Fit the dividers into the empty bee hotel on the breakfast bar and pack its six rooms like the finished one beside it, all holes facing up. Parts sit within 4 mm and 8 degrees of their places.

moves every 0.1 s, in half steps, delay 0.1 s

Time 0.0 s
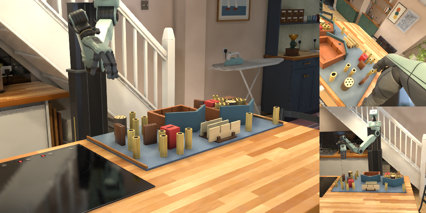C514 R441567656500600500578500438115t519487648i527625649m505626650r484626645e419566735

hold
R500494500
R500482500e500482500
R502468501e502466501
R502454501e500456500
R500446503e500452497
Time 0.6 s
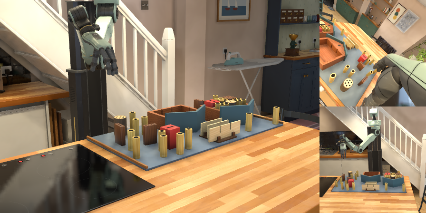C514 R441560656500600500578500438115t519487648i527625649m505626650r484626645e419560735

R500450500e500454497
R500458500e500458500
R500460500e500460500
R500460500e500460500
R500466500e500462503
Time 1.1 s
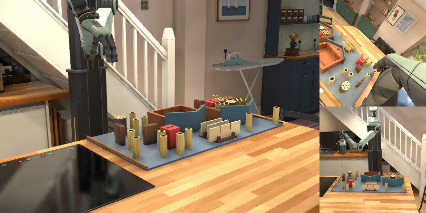C514 R441547656500600500578500438115t519487648i527625649m505626650r484626645e419548734

R500478500e501472506
hold
hold
hold
hold
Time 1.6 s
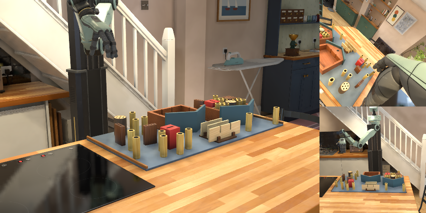C514 R441545656500600500578500438115t519487648i527625649m505626650r484626645e419544735

hold
B502500500
B511500500
B524500500
B537500501
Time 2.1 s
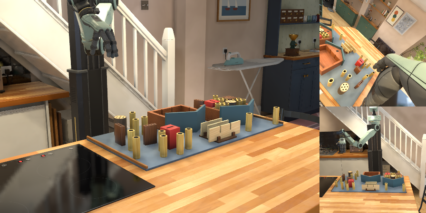C514 R444544653501600499578499438115t519487648i527625649m505626650r484626645e423544732

B545500501
B549500501
R503500500 B548500501
B543500501
B533500501
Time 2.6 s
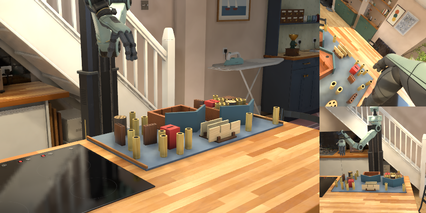C514 R466545636500600500579500438115t519487648i527625649m505626650r484626645e443544716

B520500500
B509500498
B510500488
B521499473
R500500497 B531499462
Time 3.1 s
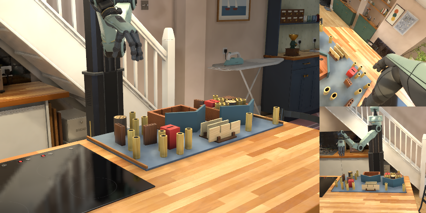C514 R465544631500600499576500435115t519487648i527625649m505626650r484626645e447544710

B532499464
R510508490 B525499473
B512500487
R492492514
hold
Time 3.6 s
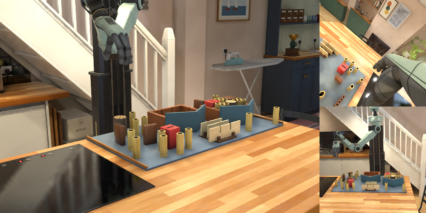C514 R460545620500600501571501429115t519487648i527625649m505626650r484626645e447544702

hold
hold
hold
hold
R495496504
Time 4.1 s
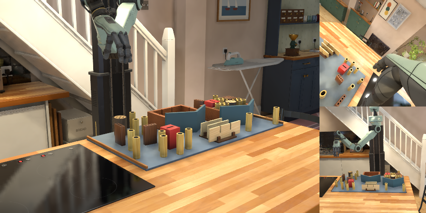C514 R460545621500600500571500429115t519487648i527625649m505626650r484626645e447544702

hold
hold
hold
Rr500498500
Ri502500500m501500500r500477500
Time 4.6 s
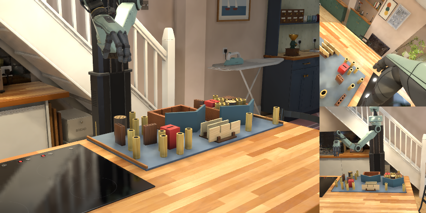C514 R460545621500600500571500429115t519487648i527625649m505626650r484626645e447544702

Ri503500500m502500500r501439484
Rm503500500r502428449
Rr502452438
Rr502485454
Rr501498485
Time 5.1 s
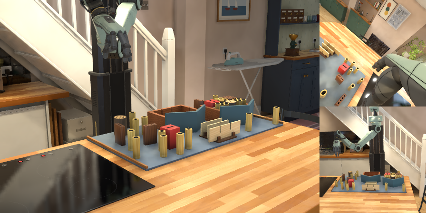C514 R459545621500600500571500429115t519487647i530625649m508626650r486548582e447544702

Rr501500495
Rt500502501i500496501m500498500
R505504503t500505501i500492501m500495500
R516510505t500508501i501490500m500492500
R528522508t500510501i501490500m500490500
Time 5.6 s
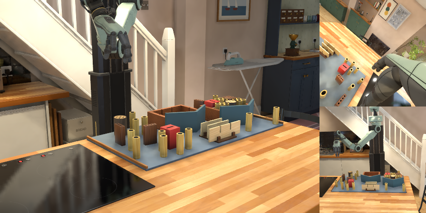C514 R462546622500600500571500429105t519492648i531615650m508619650r487548580e447545703

R542530512502502501500t500510501i500490500m500489500
R556540520i500490500m500489500
R566550526503502499500t500504499i500489500m500489500
R573556533503504499500t500503498i500490500m500489500
R577558538t500506499i500489500m500489500
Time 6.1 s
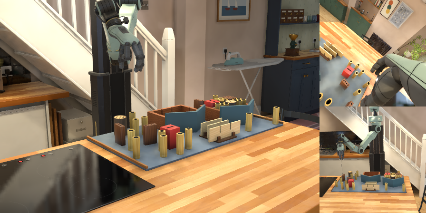C514 R477558628500600502569501427080t520503649i531600650m508603650r487548580e457556710

R578558545502502501500t500509500i500489500m500489500
R576556549502502501500t500510500i500489500m500489500
R572554554500502500500t500511500i500489500m500489500
R569552559501502498500t500510500i500489500m500490500
R566550564503504499500t500510500i500489500m500490500
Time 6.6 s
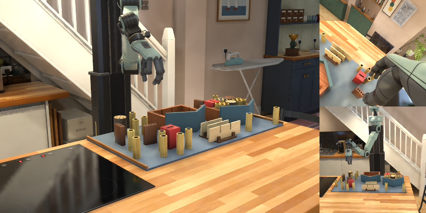C514 R499575644500600503567502426044t520519649i531581650m508584650r487548580e468570726

R563550569t500510500i500494500m500490500
R561548573500502500500t500511500i500496500m500495500
R558544578500502500500t500511500m500496500
R553542582500502500500t500501500
R548540586t500509497i499495498m500494498r500500498
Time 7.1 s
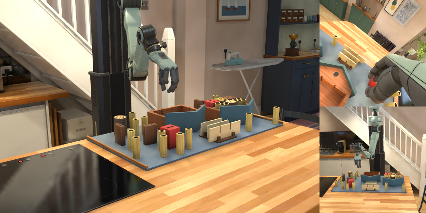C514 R514586663499600503565503424025t520532649i531575650m508576650r487548580e473581747

R540536591498502499500t500502500i500500499m500499500r499500500
R537532593t500505500i500501500
R531526592r500500501
R524522587500500500500t500507498i500497499m500497498r500500499
R514516572498502499500t500501500i500501500m500501500r501500500
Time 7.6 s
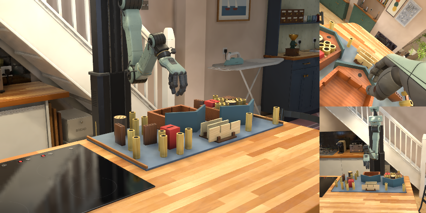C514 R523594688499600501564501423017t520538648i531574649m508574649r486548580e470587770

R509510557
R505506538i500502501r500500501
R502504520
R502502508
R501502503500500500500
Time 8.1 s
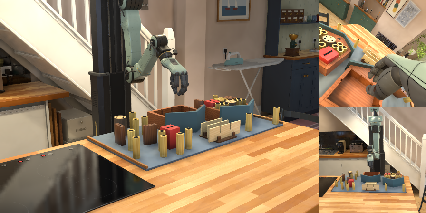C514 R525596697500600500563500423019t520537649i531575650m508575650r487548580e467589778

hold
R499500502
hold
hold
R507500493
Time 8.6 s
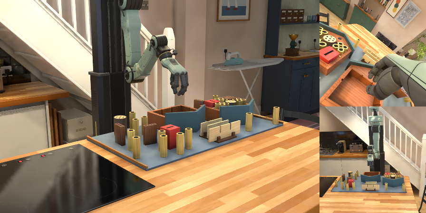C514 R524596698500600500563500423019t520537649i531575650m508575650r487548580e467589779

R516498482
R527500467
R540500454498498499500
R551500440
R559500431
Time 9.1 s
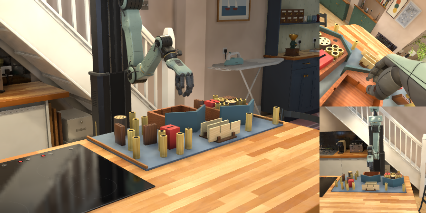C514 R533596687500600500564500423019t520537649i531575650m508575650r487548580e473587768

R562500426497498498500
R562498426
R562498426498500496500
R562498426498500496500
R562500426497498498500
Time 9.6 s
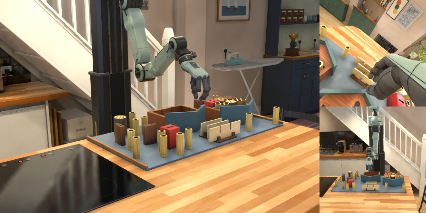C514 R551596666501600499565498424019t520537649i531575650m508575650r487548580e486580750

R563500424497498498500
R559504426495500497500
R556510431495500497500
R550528442
R543544449497498498500
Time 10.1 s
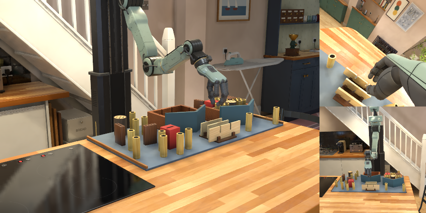C514 R568600646502600497566497425019t520537649i531575650m508575650r487548580e496569736

R528558466
R516558482
R506546494498500496500
R500526500
R497514501
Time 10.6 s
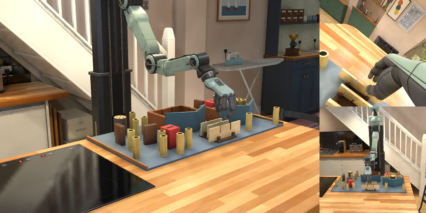C514 R571612642504600496567495426019t520537649i531575650m508575650r487548580e498568734

R500506500
R500504500
hold
hold
hold
R502506501
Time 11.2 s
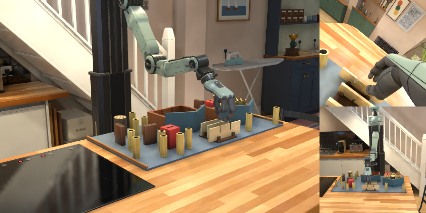C514 R571612642504600496566494425019t520537649i531575650m508575650r487548580e498568734

R504516500
R507524500
R507526500
R506528501
R505526503
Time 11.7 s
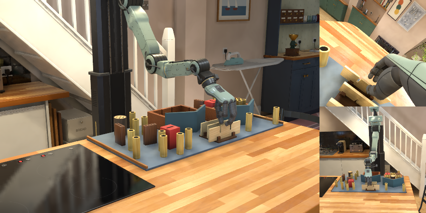C514 R573619642504600496567495426019t520537649i531575650m508575650r487548580e498568734

R502520504
R503516502
R502510501
hold
hold
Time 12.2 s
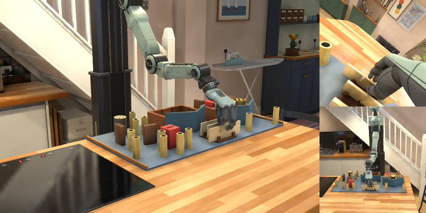C514 R574622642504600496566494425019t520537649i531575650m508575650r487548580e498568734

Rt500502500i500498500m500498500
Rt500505500i500495500m500495500
Rm500495500
Rt500504500i500495500m500495500
Rt500504500i500495500m500495500
Rt500504500i500495500m500495500
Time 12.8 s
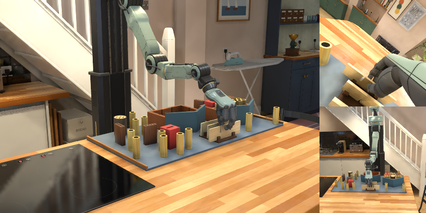C514 R574622642504600496566494425006t520543649i531568650m508569650r487548580e498568734

Rt500504500i500494500m500495500
Rt500501500i500499500m500499500
Rt500505499i499498499m500499499r500500498
Rt500506498r500500496
Rt500507498i499496499m500497499
